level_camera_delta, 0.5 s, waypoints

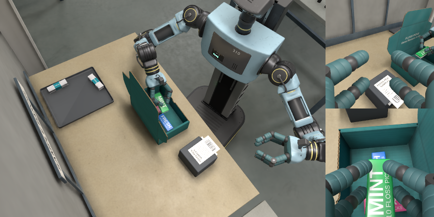R 44 1003 589, 31 73 -60, -89 0 -46, 11, tips 19 -16 129, 19 11 128, -19 23 131, -19 -23 130. L 355 817 313, -96 24 13, 11 -8 99, 24, tips 19 20 131, 19 -20 131, -19 -20 131, -19 20 131. Base. Camera 1133, 4 87 48, 100 -5 0

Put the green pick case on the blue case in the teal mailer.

R518506464500489499499t500500500i500500500m500488496r500511497 L500500500500500500499t500500500i500500500m500500500r500500500 B500500499
